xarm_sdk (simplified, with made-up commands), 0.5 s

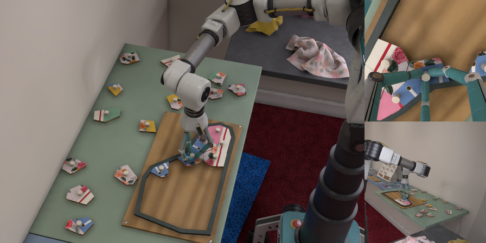R 488 18 31, 0 0 -100, 100 -6 0, 10, tips 0 -10 199, 10 6 199, -10 6 199. Base. Camera 378 1156 1420, 9 -67 -73, -99 -13 1
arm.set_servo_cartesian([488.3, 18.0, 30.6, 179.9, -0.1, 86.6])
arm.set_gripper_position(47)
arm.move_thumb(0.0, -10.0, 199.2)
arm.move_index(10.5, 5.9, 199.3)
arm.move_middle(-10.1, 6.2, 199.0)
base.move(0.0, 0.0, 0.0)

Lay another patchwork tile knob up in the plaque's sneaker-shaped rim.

arm.set_servo_cartesian([488.1, 16.0, 29.6, 179.9, -0.1, 86.6])
arm.set_gripper_position(91)
arm.move_thumb(0.0, -16.0, 199.5)
arm.move_index(15.1, 8.7, 199.6)
arm.move_middle(-14.6, 8.8, 199.2)
